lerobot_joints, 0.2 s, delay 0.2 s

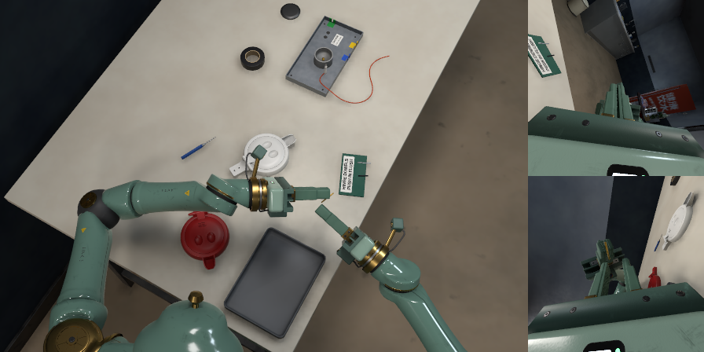R joints 88 54 -73 109 6 24 -51, 602 -68 158, 29 93 20, 40 7 -92, 24. L joints 96 30 -65 108 68 -37 84, 630 -57 184, 47 -87 -16, -48 -41 78, 1. Torso joints 113. Camera 142 -178 1331, 37 20 -91, 41 -91 -3
{"right_j1.pos": 87.8, "right_j2.pos": 53.5, "right_j3.pos": -72.7, "right_j4.pos": 109.2, "right_j5.pos": 5.9, "right_j6.pos": 24.4, "right_j7.pos": -50.7, "right_grip.pos": 22, "left_j1.pos": 95.8, "left_j2.pos": 30.2, "left_j3.pos": -64.7, "left_j4.pos": 108.3, "left_j5.pos": 68.2, "left_j6.pos": -37.1, "left_j7.pos": 83.7, "left_grip.pos": 1, "t1.pos": 112.9}

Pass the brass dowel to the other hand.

{"right_j1.pos": 71.0, "right_j2.pos": 45.4, "right_j3.pos": -57.5, "right_j4.pos": 106.6, "right_j5.pos": 14.5, "right_j6.pos": 29.1, "right_j7.pos": -67.4, "right_grip.pos": 13, "left_j1.pos": 95.9, "left_j2.pos": 30.2, "left_j3.pos": -64.7, "left_j4.pos": 108.4, "left_j5.pos": 68.2, "left_j6.pos": -37.2, "left_j7.pos": 83.8, "left_grip.pos": 0, "t1.pos": 112.2}
